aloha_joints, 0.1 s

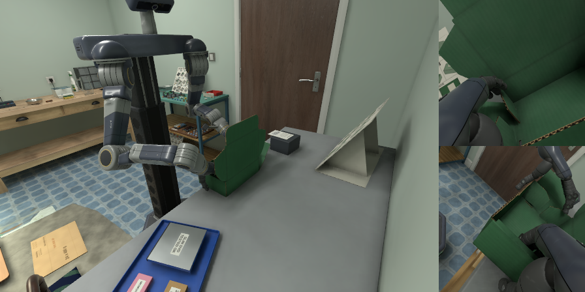R joints 47 30 -64 83 67 -89 -79, 413 -107 804, 0 7 -100, -14 99 7, 25, tips 15 27 124, 21 67 125, 4 67 125, -13 67 122, -27 69 109. L joints -27 -24 4 116 -21 -38 36, 402 110 827, 33 -14 -93, -94 -1 -33, 96, tips 14 25 116, 21 -119 116, 4 -119 118, -12 -120 114, -28 -115 94. Torso joints 597. Base. Camera 883 -583 1305, -58 68 -44, 77 63 -5
[-0.465, -0.425, 0.062, 2.024, -0.359, -0.664, 0.628, 1.00, 0.014, 0.025, 0.116, 0.021, -0.119, 0.116, 0.004, -0.119, 0.118, -0.012, -0.120, 0.114, -0.028, -0.115, 0.094, 0.823, 0.522, -1.125, 1.447, 1.173, -1.546, -1.387, 0.26, 0.015, 0.027, 0.124, 0.021, 0.067, 0.125, 0.004, 0.067, 0.125, -0.013, 0.067, 0.122, -0.027, 0.069, 0.109, 0.597, 0.000, 0.000, 0.000]

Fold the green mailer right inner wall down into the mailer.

[-0.471, -0.414, 0.072, 2.014, -0.337, -0.681, 0.613, 1.00, 0.014, 0.025, 0.115, 0.021, -0.119, 0.117, 0.003, -0.112, 0.120, -0.013, -0.120, 0.113, -0.028, -0.116, 0.093, 0.811, 0.524, -1.124, 1.443, 1.173, -1.540, -1.382, 0.25, 0.015, 0.027, 0.124, 0.021, 0.066, 0.125, 0.004, 0.066, 0.125, -0.013, 0.067, 0.122, -0.027, 0.069, 0.109, 0.597, 0.000, 0.000, 0.000]
